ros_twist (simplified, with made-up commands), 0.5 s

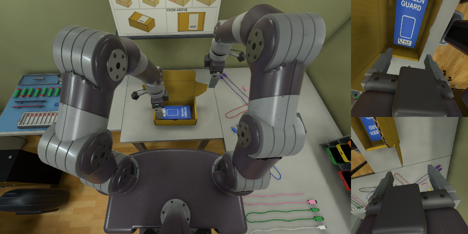R 483 -164 1014, 7 0 -100, 100 1 7, 94. L 369 72 922, 1 -4 -100, -100 -5 -1, 89. Base. Head 0 63. Camera 5 -1 1538, 45 0 -89, 0 -100 0

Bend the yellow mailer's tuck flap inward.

right_twist: {linear: {x: 0.002, y: 0.181, z: -0.001}, angular: {x: 0.00, y: -0.02, z: 0.00}}
right_gripper: {position: 0.094}
left_twist: {linear: {x: 0.057, y: 0.238, z: 0.052}, angular: {x: -0.23, y: 0.11, z: 1.28}}
left_gripper: {position: 0.089}
cmd_vel: {linear: {x: 0.000, y: 0.000}, angular: {z: 0.000}}
head: {pan: 0.00, tilt: 0.00}
